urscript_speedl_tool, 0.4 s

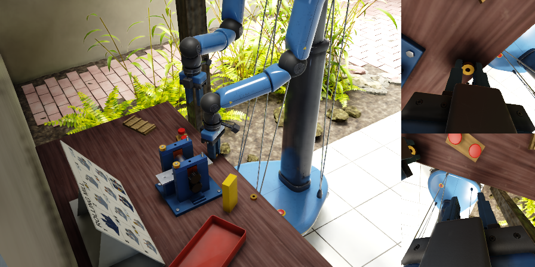R -78 814 1316, 0 100 0, -86 0 52, 35. L -13 956 1160, 0 100 0, 51 0 86, 23. Base. Camera 1778, -4 60 80, 100 7 0

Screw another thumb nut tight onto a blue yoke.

speedl(in_tool([0.000, 0.000, 0.000, 0.00, 0.00, 0.00]), a=5) # right
rq_move(161) # right
speedl(in_tool([0.013, -0.061, -0.146, 0.00, 0.01, -0.46]), a=5) # left
rq_move(209) # left
set_base([0.000, 0.000, 0.000])
